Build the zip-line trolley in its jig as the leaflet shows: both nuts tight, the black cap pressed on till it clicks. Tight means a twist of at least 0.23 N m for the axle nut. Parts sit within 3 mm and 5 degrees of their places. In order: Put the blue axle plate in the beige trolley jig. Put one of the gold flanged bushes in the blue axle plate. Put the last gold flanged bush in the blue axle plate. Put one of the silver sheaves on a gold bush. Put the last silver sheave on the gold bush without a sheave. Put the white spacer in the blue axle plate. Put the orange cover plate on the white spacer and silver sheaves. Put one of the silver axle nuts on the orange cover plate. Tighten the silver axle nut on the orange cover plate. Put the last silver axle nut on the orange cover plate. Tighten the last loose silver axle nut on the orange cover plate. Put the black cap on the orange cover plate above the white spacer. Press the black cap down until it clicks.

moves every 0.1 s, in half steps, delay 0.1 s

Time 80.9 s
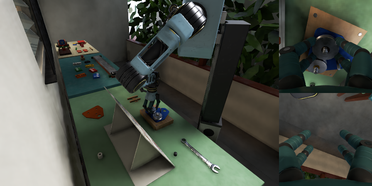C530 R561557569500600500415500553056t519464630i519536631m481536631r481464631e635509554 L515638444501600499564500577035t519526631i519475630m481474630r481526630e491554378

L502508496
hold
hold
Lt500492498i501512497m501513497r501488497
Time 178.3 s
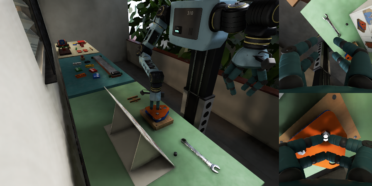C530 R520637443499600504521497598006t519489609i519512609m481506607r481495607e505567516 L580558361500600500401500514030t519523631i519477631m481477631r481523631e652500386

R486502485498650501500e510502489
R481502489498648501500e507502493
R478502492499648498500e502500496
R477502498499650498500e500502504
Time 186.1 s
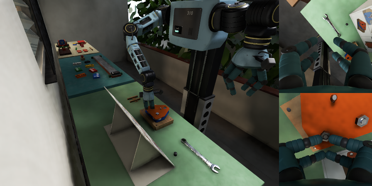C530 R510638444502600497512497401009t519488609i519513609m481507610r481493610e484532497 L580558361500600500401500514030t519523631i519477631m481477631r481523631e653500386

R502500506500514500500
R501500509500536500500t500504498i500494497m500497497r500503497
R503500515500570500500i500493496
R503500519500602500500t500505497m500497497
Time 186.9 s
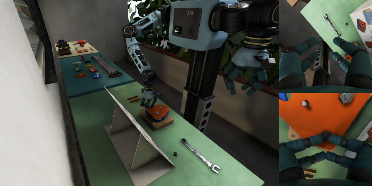C530 R511638448500600497435497424008t519489609i519513609m481506607r481494607e482535502 L580558361500600500401500514030t519523631i519477631m481477631r481523631e653500386

R522502512500638500500t500507496i500489493m500494496r500506496
R524502508500640500500
R524502504500640500500t500508495i500488492m500493495r500507495
R523502499500640500500
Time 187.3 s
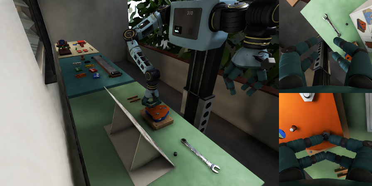C530 R515638449497600498400497496008t519489609i519513609m481506607r481494607e484542506 L580558361500600500401500514030t519523631i519477631m481477631r481523631e653500386

R523502495500638500500t500508494i500487490m500492494r500508494
R521502491500638500500
R517502486499640498500
R514502484499640498500
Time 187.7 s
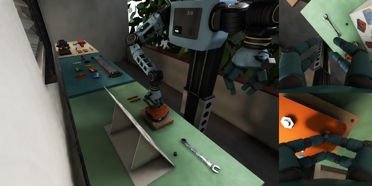C530 R518638448497600501429497570008t519489609i519513609m481505607r481495607e488549508 L580558361500600500401500514030t519523631i519477631m481477631r481523631e653500386

R510502482500640500500
R506502480500638500500
R501502480500638500500
R497500481497640499500
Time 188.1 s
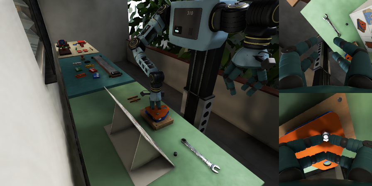C530 R520638444498600503503497600008t519489609i519513609m481505607r481495607e493556509 L580558361500600500401500514030t519523631i519477631m481477631r481523631e653500386

R491500482497640499500
R487502484500640500500
R485502488500638500500
R482500490500638500500
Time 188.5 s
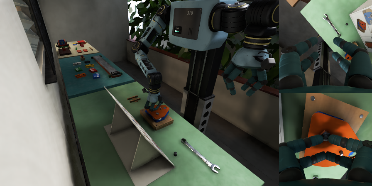C530 R518638441501600504575497566008t519489609i519513609m481505607r481495607e498561510 L580558361500600500401500514030t519523631i519477631m481477631r481523631e653500386

R481500496498638501500
R478500500498640501500
R479500504498640501500
R479500509498640501500
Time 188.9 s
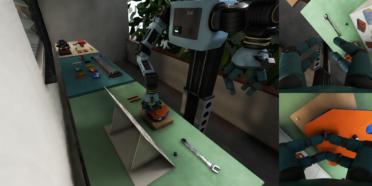C530 R514638440503600502600497491008t519489609i519513609m481505607r481495607e502565512 L580558361500600500401500514030t519523631i519477631m481477631r481523631e653500386

R481500512498638501500
R485500517500638500500
R488502515500610500500
R493502512500568500500t500509494i500487490m500491493r500509493
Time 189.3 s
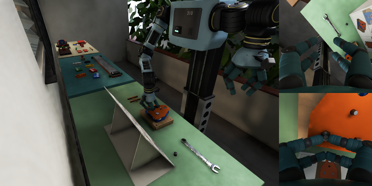C530 R511638442503600499562497422007t519489609i519512609m481505607r481495607e507569517 L580558361500600500401500514030t519523631i519477631m481477631r481523631e653500386

hold
hold
hold
hold
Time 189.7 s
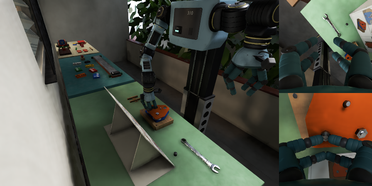C530 R511638442503600499545497411007t519489609i519512609m481505607r481495607e510571519 L580558361500600500401500514030t519523631i519477631m481477631r481523631e652500386

R499500503500500500500
hold
hold
hold
R499500503500500500500
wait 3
Rt500508495i500488491m500492494r500508494
Rt500504498i500494496m500496497r500504497
R501500502498498501500t500499500i500501500m500501500r500499500
Rt500497500i500503500m500503500r500497500
Rt500495500i500505500m500504500r500496500
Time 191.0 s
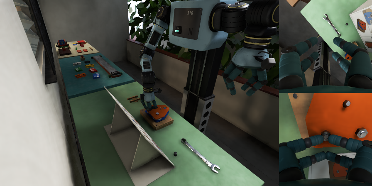C530 R511638442503600499545498411007t519489609i519512609m481507607r481494607e510571519 L580558361500600500401500514030t519523631i519477631m481477631r481523631e652500386

Rt500492500i500508500m500509500r500490500
Rt500495500i500504500m500509501r500491501
Rr500492501
Rm500504501r500496501
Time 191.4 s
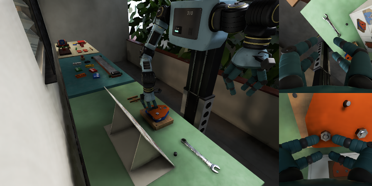C530 R511638442503600498545497411020t519482609i519518609m481515608r481485608e510571519 L580558361500600500401500514030t519523631i519477631m481477631r481523631e652500386

R502498499500484500500
R503498498500462500500
R507498493500428500500m500501501
R512500490500396500500
